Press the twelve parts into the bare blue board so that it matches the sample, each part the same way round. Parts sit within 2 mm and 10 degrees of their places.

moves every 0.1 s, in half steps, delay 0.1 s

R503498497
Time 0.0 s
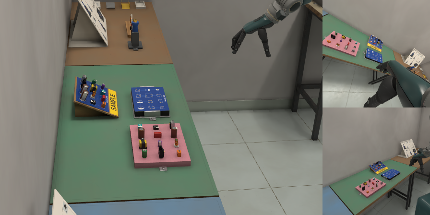C528 R585678691500600500403500524096t515488623i521606624m504606625r487607622l472604602e684615719

B503498502
B510494507
R498502499 B520488514
B530482521
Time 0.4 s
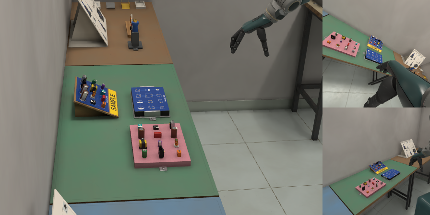C528 R583677691500600500403500523096t515488623i521606624m504606625r487607622l472604602e682615720

B540477527
B547474531
B551472535
B554470537
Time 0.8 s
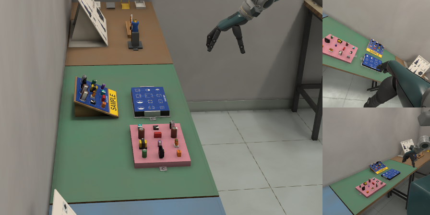C528 R560678698500600500401500514096t515488623i521606624m504606625r487607622l472604602e659616733

B555469538
B554470537
B551471535
B546474531
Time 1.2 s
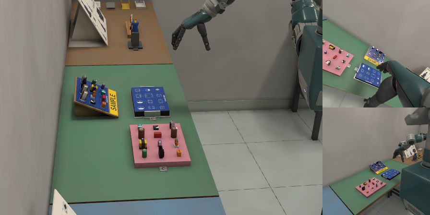C528 R529678701500600500400500503096t515488623i521606624m504606625r487607622l472604602e624615747

B540478527
B532482522
B522487515
B512493508
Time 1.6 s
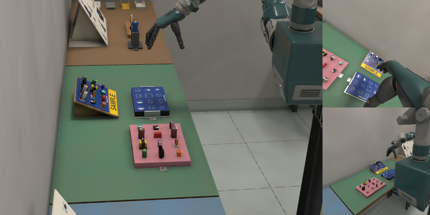C528 R508678701500600500400500495096t515488623i521606624m504606625r487607622l472604602e597615756

hold
hold
hold
hold
